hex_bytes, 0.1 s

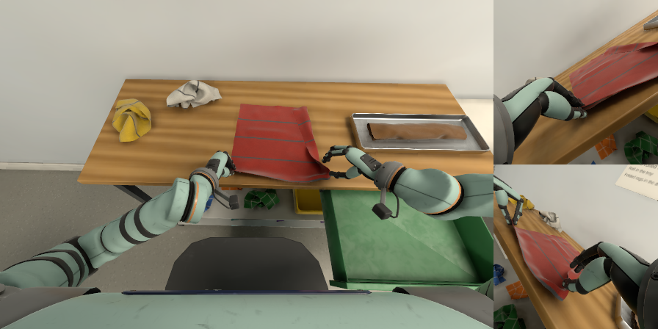R 215 441 229, -40 89 22, -37 -38 85, 24, tips 13 21 104, 17 58 106, 3 58 105. L -43 480 243, 31 92 24, -3 26 -97, 0, tips 13 -31 106, 18 -42 106, 4 -37 105. Base. Head 0 55. Camera 1355, 0 88 47, 100 0 0

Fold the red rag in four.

8048057F8800800800B45800800800800800800800800800800800800800800800FFF800800800800800800800800800800800800800800
